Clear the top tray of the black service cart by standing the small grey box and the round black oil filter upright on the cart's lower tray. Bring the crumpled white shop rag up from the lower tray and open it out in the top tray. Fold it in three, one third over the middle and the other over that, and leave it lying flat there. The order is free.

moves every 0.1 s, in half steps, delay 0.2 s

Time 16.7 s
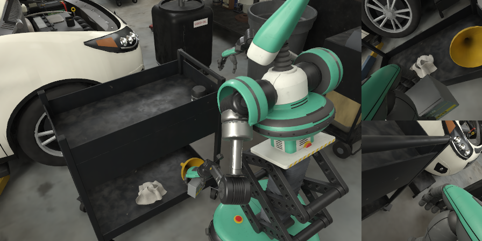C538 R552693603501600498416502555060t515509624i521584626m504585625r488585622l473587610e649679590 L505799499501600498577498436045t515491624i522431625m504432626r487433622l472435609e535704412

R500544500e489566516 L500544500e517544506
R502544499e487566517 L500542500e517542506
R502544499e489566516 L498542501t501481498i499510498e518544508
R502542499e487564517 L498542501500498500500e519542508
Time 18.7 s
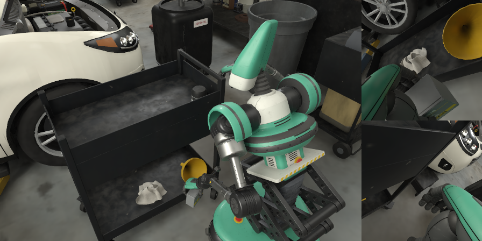C538 R552715603500600500416500555060t515509624i521584626m504585625r488585622l473587610e639718601 L502822503499600499577500436045t516491624i522430626m504432626r487433622l472435609e548729418

R500502500 L426508578497510507500
L426508578497510507500
L427506579496510505500
L428504581496510505500
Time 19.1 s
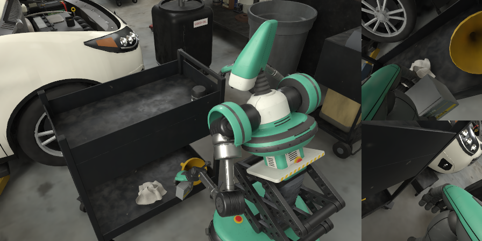C538 R552715603500600500416500555060t515509624i521584626m504585625r488585622l473587610e639718601 L487823517494600497573502432045t516491624i522430626m504432626r487433622l472435609e536741425

L434506587499512503500e422534568
L440506588500512500500
L447508593502514499500
L458512598502516496500
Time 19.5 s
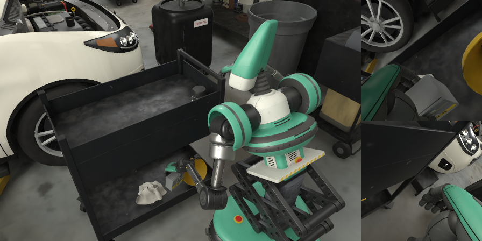C538 R552715603500600500416500555060t515509624i521584626m504585625r488585622l473587610e640718601 L473825534491599495568502426045t516491624i522430626m504432626r487433622l472435609e521750439

L476520600505518492500t499482498
L492528600507518489500
L510544593504520483500
L514560581498522482500
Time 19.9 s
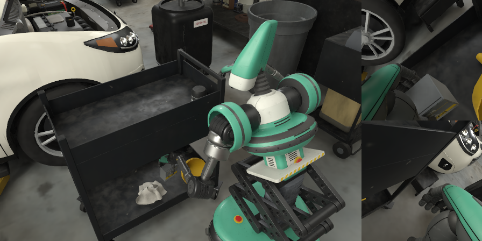C538 R552715603500600500416500555060t515509624i521584626m504585625r488585622l473587610e639718601 L465829553495600497559501420045t516491624i522430626m504432626r487433622l472435609e509754456

L504576552491522486500
L494580525489518490500
L494566506492510495500
L498546501
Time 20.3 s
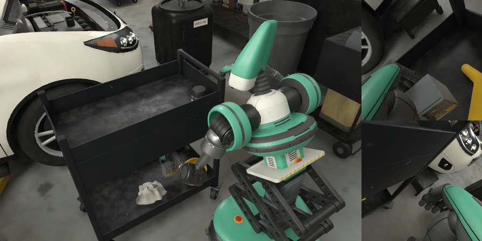C538 R552715603500600500416500555060t515509624i521584626m504585625r488585622l473587610e639718601 L466842566504600494547492412045t515491624i522430626m504432626r487433622l472435609e502754475

L502532499
L500522500
L502512499
hold
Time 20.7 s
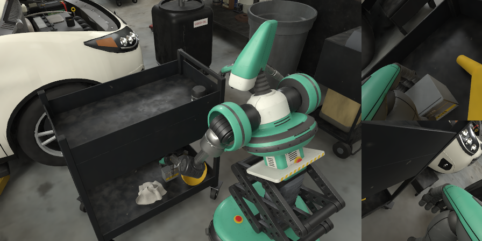C538 R552715603500600500416500555060t515509624i521584626m504585625r488585622l473587610e639718601 L465850567506599491545490411045t515491624i522430626m504432626r487433622l472435609e501753485

hold
Lt500482499
L502502499t500491500i500504499m500503499r500502500
Lt500501500i500499500m500499500r500499500
Ll500499500
Lt500501500i500498500m500498500r500498500l500498500
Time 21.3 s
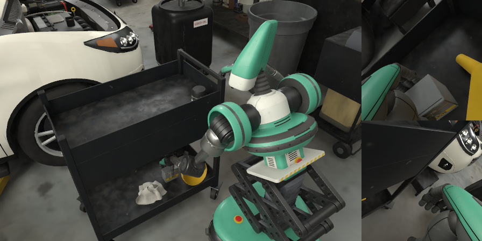C538 R552715603500600500416500555060t515509624i521584626m504585625r488585622l473587610e640718601 L465852567505600492545490411045t515491624i522431626m504432625r487434622l472435609e501753486

L500502500t500501500i500498500m500498500r500498500l500497500
Lt500503500i500497500m500497500r500496500l500496500
Lt500507500i500487500m500487500r500489500l500487500
Lt500512500i500482500m500484500r500480500l500477499
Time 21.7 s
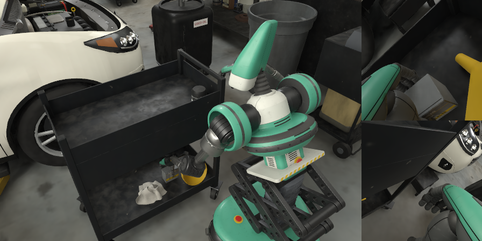C538 R552715603500600500416500555060t515509624i521584626m504585625r488585622l473587610e640718601 L465852567506599491545490411051t515494624i522428626m504429626r487431622l472433609e501753486

Lt500512500i500483500m500483500l499477498
Lt500505500m500488499r500486500l500485498
Lt500498500
Lt500494500i499499499
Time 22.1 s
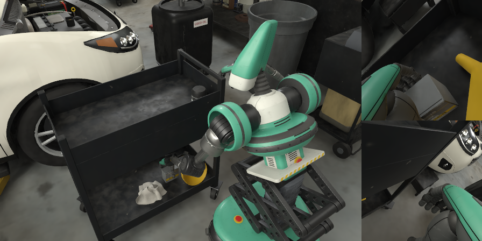C538 R552715603500600500416500555060t515509624i521584626m504585625r488585622l473587610e640718601 L465852567506599491545490411078t515505624i522411626m504414626r487414622l472412609e501753487

Lt500494500
Lt500495500
hold
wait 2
L500498500
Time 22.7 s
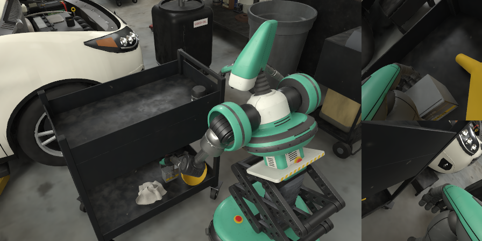C538 R552715603500600500416500555060t515509624i521584626m504585625r488585622l473587610e640718601 L465852567506599491545490411076t515499624i521408625m504407625r487408622l472408608e501753487

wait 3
L500498500
L500484500
L499462498
L499444498
L501436497
L510446479501498502500
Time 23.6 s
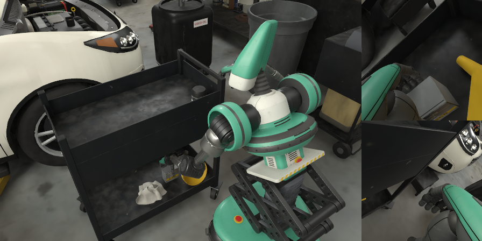C538 R552715603500600500416500555060t515509624i521584626m504585625r488585622l473587610e640718601 L465849567505599491545490411076t515499624i521408625m504407625r487408622l472408608e501753484

L528464451502492503500
L545480426499488503500
L552484415493486504500
L554484409490484504500
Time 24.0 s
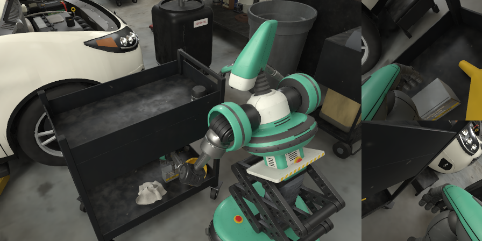C538 R552715603500600500416500555060t515509624i521584626m504585625r488585622l473587610e640718601 L467838563504600492547491412076t515499624i521408625m504407625r487407622l472408608e501754472

L556482405490484504500e540490413
L555478404493484504500e544482413
L556476405495484508500e550478414
L556474405499484506500
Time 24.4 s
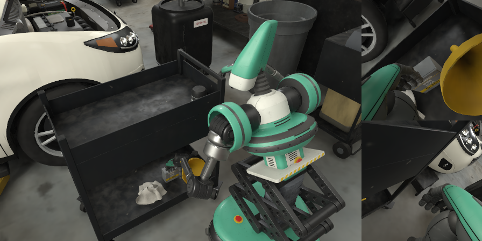C538 R552715603500600500416500555060t515509624i521584626m504585625r488585622l473587610e640718601 L478835545502599489556489418076t515499624i521408625m504407625r487407622l472408608e509753453

L554474406502484506500
L551472406503486505500
L553470405507488503500
L553468405507488500500
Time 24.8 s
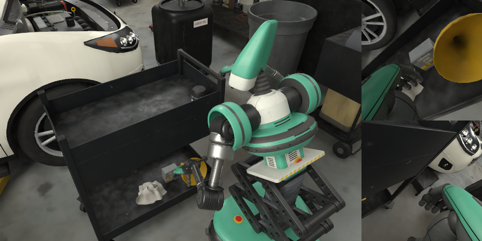C538 R552715603500600500416500555060t515509624i521584626m504585625r488585622l473587610e640718601 L488830529500599488564491423076t515499624i521408625m504407625r487407622l472408608e520747435

L551468406509488499500
L544470416508490497500
L533476429507494496500e538430452
L522484456505496497500e520452471
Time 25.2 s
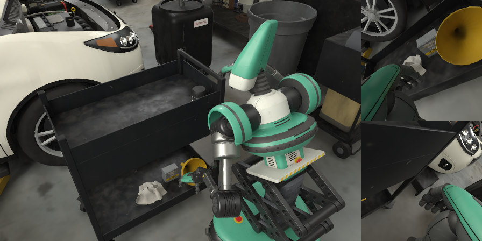C538 R552715603500600500416500555060t515509624i521584626m504585625r488585622l473587610e640718601 L499823511499600493570496429076t515499624i521408625m504407625r487407622l472408608e533734419

L510494479e509478487
Le503496498
hold
hold
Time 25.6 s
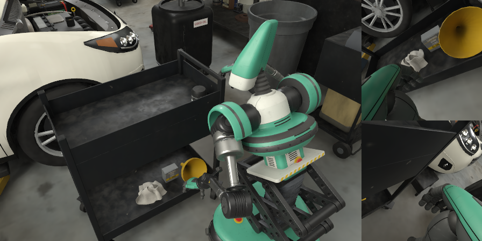C538 R552715603500600500416500555060t515509624i521584626m504585625r488585622l473587610e640718600 L505819499501600498573498432076t515499624i521408625m504407625r487407622l472408608e539724413

R500496500
R502490499 L500492500e512496500
R502478499e500480493 L498480501e524490501
R501464497503500501500e503466486 L499468503503500501500e530482502
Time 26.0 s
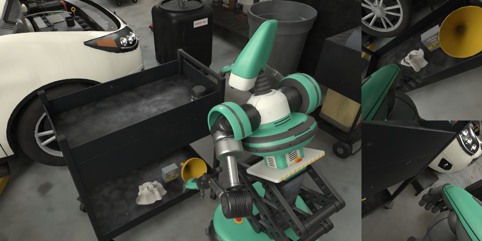C538 R552715603500600500416500555060t515509624i521584626m504585625r488585622l473587610e640718601 L505819499501600498573498432076t515499624i521408625m504407625r487407622l472408608e539724413

R501454497e507454481 L499460503e527474502
R501448497e508444479 L500450500e523468500
R502440499e506440480 L498442501e522462498
R502440499e506440480 L500442500500500500500e520460497
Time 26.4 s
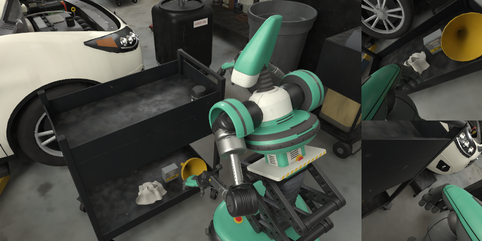C538 R552708603500600501416499555060t515509624i521584626m504585625r488585622l473587610e640711599 L505813500501600499573499432076t515499624i521408625m504407625r487407622l472408608e544721413

R500448500501500502500e511442479 L500450500e515462498
R500456500e513446478 L502454499e513464499
R500458500e511446479 L502456499e512466500
R500454500e508446481 L500454500e512464500
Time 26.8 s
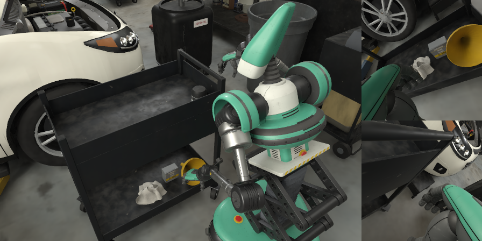C538 R552696602499600501416499555060t515509624i521584626m504585625r488585622l473587610e641699594 L504802500501600499573499432076t515499624i521408625m504407625r487407622l472408608e548713412

R500456500e508446482 L500456500e510466501
R500460500e508448482 L500460500e510466501
R500460500e508450482 L502458499e509464499
R500460500e506450483 L502458499e507464500
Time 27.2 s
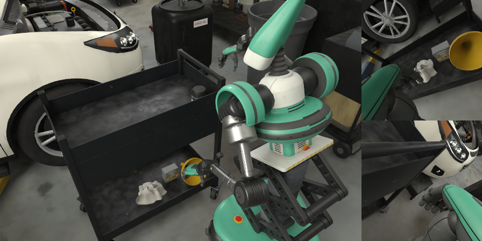C538 R552687602499600501416498555060t515509624i521584626m504585625r488585622l473587610e643688591 L504793500501600499573499432076t515499624i521408625m504407625r487407622l472408608e550706412

R500458500e504450484 L502458499e509464499
R500460500e504452484 L500460500e508466502
R500460500e504452484 L500458500e510464501
R500460500e504452484 L502458499e510464501
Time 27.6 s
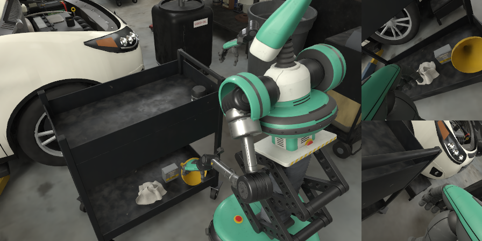C538 R552680603499600501416499555060t515509624i521584626m504585625r488585622l473587610e644678587 L505785500501600499573499432076t515499624i521408625m504407625r487407622l472408608e552699412

R500458500499500498500e500452484 L502456499e510464501
R500458500e500452484 L501458497499500498500e508464502
R500458500e503452485 L499458498e508462502
R500460500e503454485 L502458499e511462503
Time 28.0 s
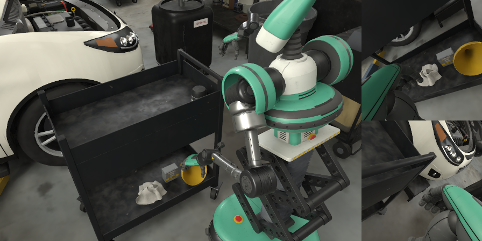C538 R552671603499600501416499555060t515509624i521584626m504585625r488585622l473587610e644668584 L505776500501600499573499432076t515499624i521408625m504407625r487407622l472408608e554691412

R500462500e502456483 L503460498e514464504
R498470501e502460483 L501466497e513466507
R498480501498500501500e503468485 L501476497e511472508
Re500484488 L502488499497500499500e509484509
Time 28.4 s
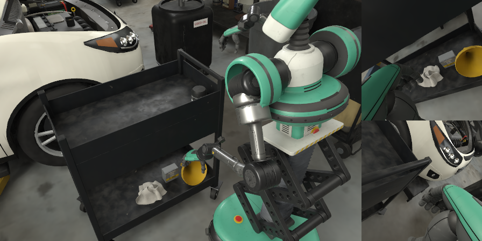C538 R552662603500600501416499555060t515509624i521584626m504585625r488585622l473587610e645658581 L505767499501600499573498432076t515499624i521408625m504407625r487407622l472408608e556684413

L502498499e507496505
Le504502503
hold
hold
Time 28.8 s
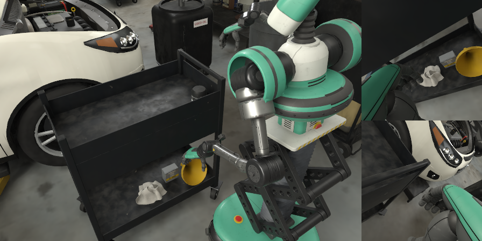C538 R552660603500600500416500555060t515509624i521584626m504585625r488585622l473587610e645654578 L505764499502600498573497432076t515499624i521408625m504407625r487407622l472408608e558680414

hold
L504476500505508497500t500502500i500498500m500498500r500498500l500497499
L507456501509516492500t500508500i500493500m500493500r500492500l500493497
L512436500512524489500t500509500i500493501m500491500r500490500l500493497
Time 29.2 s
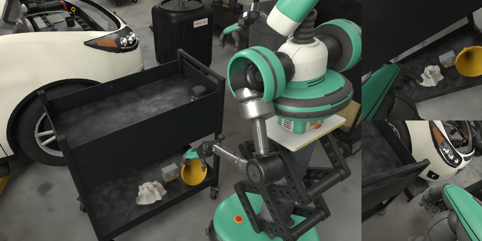C538 R552660603500600500416500555060t515509624i521584626m504585625r488585622l473587610e645655578 L505765499502600498573497432076t515499624i521408625m504407625r487407622l472408608e559680414

L515426503512528484500l500494497
L518420504511532482500i500497500
L519418505508532482500l500498499
L520418507505532481500
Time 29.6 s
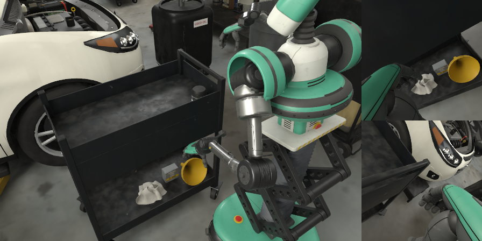C538 R552660603499600500416500555060t515509624i521584626m504585625r488585622l473587610e645655578 L508753499509600504562498422093t515508624i521400626m504399625r487398622l472401605e547673404

L522416511504532482500
L521416513501532481500
L522414515496532481500
L523412517495534482500
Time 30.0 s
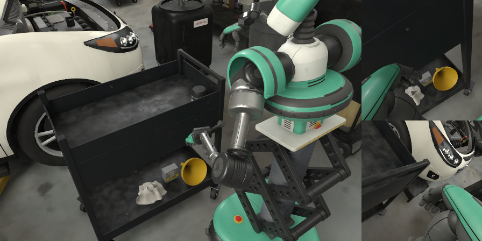C538 R552660603499600500416500555060t515509624i521584626m504585625r488585622l473587610e645655578 L512739500520598505545495411095t515508624i521399625m504398625r487397622l472399604e525660397

L522412520493534483500
L522410522492534486500
L521406525492534486500
L521400529494534490500
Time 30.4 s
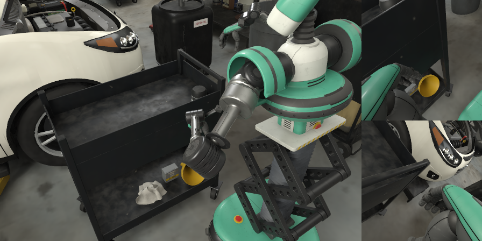C538 R552660603500600500416500555060t515509624i521584626m504585625r488585622l473587610e645655578 L518719503533594495520487403095t515508624i521398625m504398625r487397622l472399604e506648401

L518396536496532493500
L510398547502526499500
L504404555506520503500
L493416570513512511500
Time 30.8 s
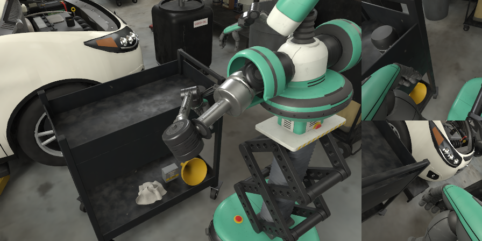C538 R552660603500600500416500555060t515509624i521584626m504585625r488585622l473587610e645655578 L522700509536591482496482402095t515508624i521398625m504398625r487397622l472399604e492639411

L483432580516504516500e452350586
L475450590518500520500
R501500502499500498500 L475466599517500522500
R500500500 L472480605516500525500
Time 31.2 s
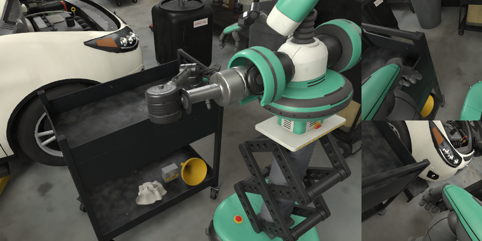C538 R552660603500600500416500555060t515509624i521584626m504585625r488585622l473587610e645655578 L521684520529594484487487402095t515508624i521398625m504398625r487397622l472399604e479615427

R500498500 L472492605514502524500
L474504601513502523500
L477514591512502521500
L485532559509502516500
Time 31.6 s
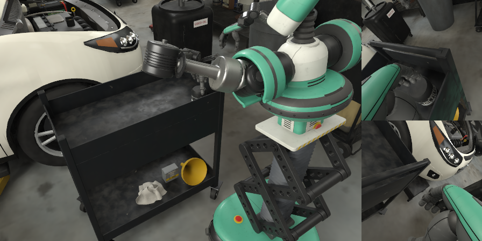C538 R552660603500600500416501555060t515509624i521584626m504585625r488585622l473587610e645654578 L515677541514599494488496401095t515508624i521398625m504398625r487397622l472399604e479594449

L492542527
L497534506
hold
hold
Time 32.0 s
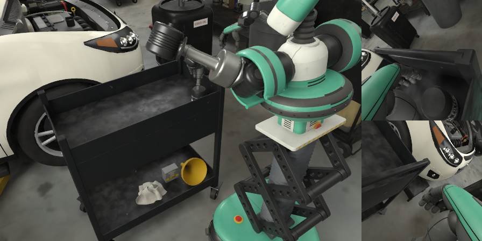C538 R552660603500600500416500555060t515509624i521584626m504585625r488585622l473587610e645654578 L511683557501600500486500401095t515508624i521398625m504398625r487397622l472399604e480590465

hold
L500500500
L499508503
L499522510
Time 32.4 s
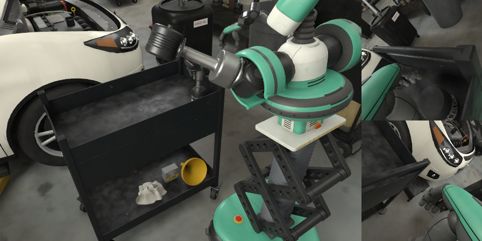C538 R552660603500600500416500555060t515509624i521584626m504585625r488585622l473587610e645654578 L511684557501600500486500401095t515508624i521398625m504398625r487397622l472399604e480592466

L501534511
L499538507
L498536501
L499536498
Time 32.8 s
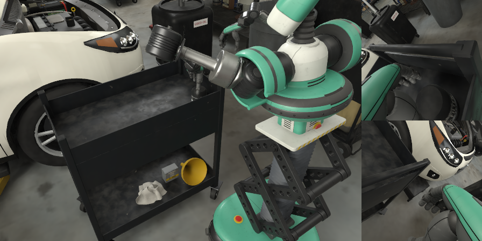C538 R552660603500600500416500555060t515509624i521584626m504585625r488585622l473587610e645654578 L511689559501600500486500401095t515508624i521398625m504398625r487397622l472399604e480594468

L499536498
L500536500
L500526500
L500512500
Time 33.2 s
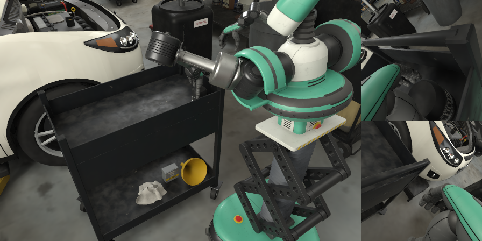C538 R552660603500600500416500555060t515509624i521584626m504585625r488585622l473587610e645654578 L511696559501600500486500401095t515508624i521398625m504398625r487397622l472399604e478599471

L500502500501500502500
hold
hold
Lt500497500i500503500m500504500r500502500l500502501
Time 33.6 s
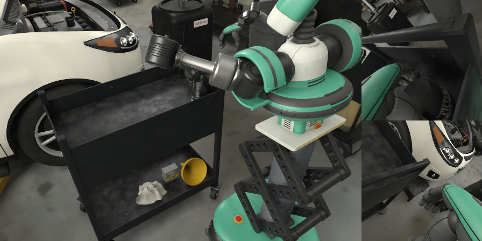C538 R552660603500600500416500555060t515509624i521584626m504585625r488585622l473587610e645654578 L511700559500600501485501401095t515508624i521398625m504398625r487397622l472399604e478602471

Lt500495500i500505500m500506500r500504500l500504502
Lt500495500i500505500
Lt500495500i500505500m500506501r500504500
Lt500495500i500505500m500506500r500504500l500502501
Lt500495500i500505500r500504500l500502501
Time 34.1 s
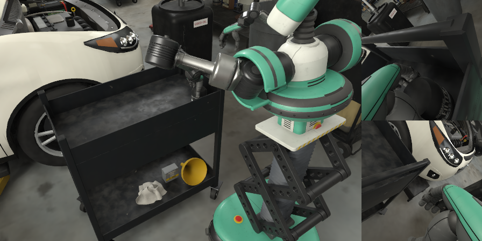C538 R552660603500600500416500555060t515509624i521584626m504585625r488585622l473587610e645654578 L511700559500600501485501401084t515503624i521404625m504404625r487401622l472402606e477602471

Lt500495500i500505500m500505500r500504500l500503501
Lt500495500i500505500m500505500r500504500l500504502
Lt500501500i500505500m500505500r500504500
Lt500501500i500505500m500505500r500504500l500504502
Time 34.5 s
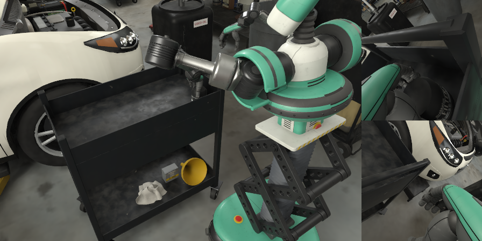C538 R552660603500600500416500555060t515509624i521584626m504585625r488585622l473587610e645654578 L511700559500600501485501401074t515498624i521409625m504409625r487405622l472405607e477602471

Li500499500m500505500r500504500l500508501
Li500499500m500505500r500504500l500506501
Lt500495500i500502500m501500500r500506500l500506500
Lt500485501i500508500m500502500r500508500l500503500
